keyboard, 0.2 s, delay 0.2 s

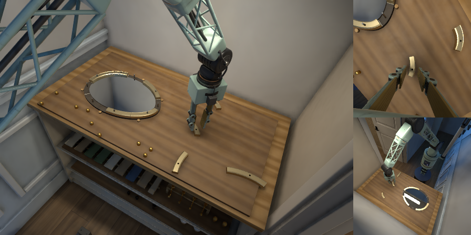R 170 750 669, 0 100 0, 94 0 33, 41. Base. Camera 817, 8 73 68, 99 -10 0

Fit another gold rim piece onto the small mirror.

> a1 f12 w1
